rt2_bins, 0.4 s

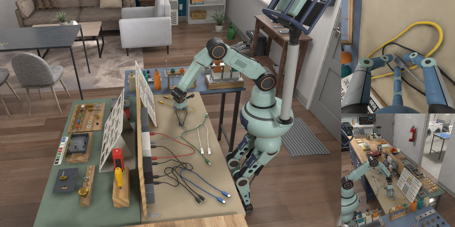R 465 -156 879, -15 -60 -79, 20 76 -62, 28, tips 0 -22 146, 19 10 146, -20 9 146. Base. Camera 707 1479 1965, -8 -82 -57, -99 11 -2

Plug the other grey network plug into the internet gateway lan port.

0 128 128 128 128 128 128 234 128 134 128 123 126 128 133 125 128 128 128 128
